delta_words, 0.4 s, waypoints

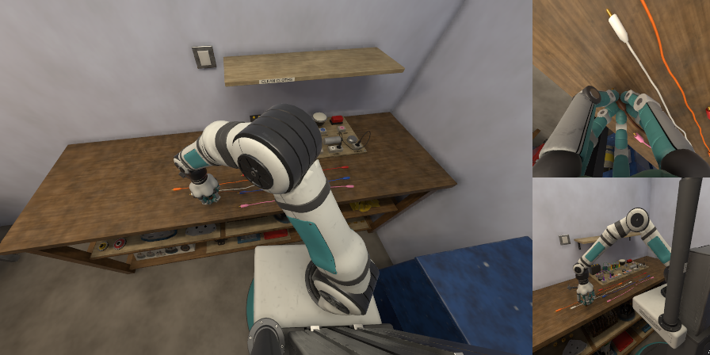R -238 678 374, 2 100 1, 99 -2 16, 16, tips 0 -19 147, 12 -5 150, 9 12 146, -8 12 147, -11 -2 149. Base. Camera 723, 0 81 58, 100 0 0

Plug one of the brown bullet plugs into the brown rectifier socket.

R up 11 close 16t500505499i494503497m500499500r505493500l505500498 B500500500
